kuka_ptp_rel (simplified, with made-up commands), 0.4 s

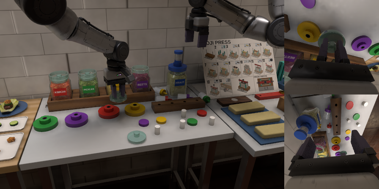R joints -28 -1 -38 137 -19 -114 -53, 160 -60 299, -1 1 -100, -98 17 1, 94. L joints 0 58 -66 114 23 -60 60, 176 299 129, 0 0 -100, 9 100 0, 21. Torso joints 651. Base. Camera -581 598 515, 79 -43 -44, -47 -88 0

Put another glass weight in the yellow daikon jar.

R: PTP_REL {A1 -0.06, A2 0.04, A3 0.04, A4 -0.15, A5 0.06, A6 0.22, A7 0.06}
L: PTP_REL {A1 11.43, A2 -2.73, A3 2.57, A4 3.27, A5 10.99, A6 -11.66, A7 -3.85}
L: GRIP(16.0)
SET_torso({t1 1.1})
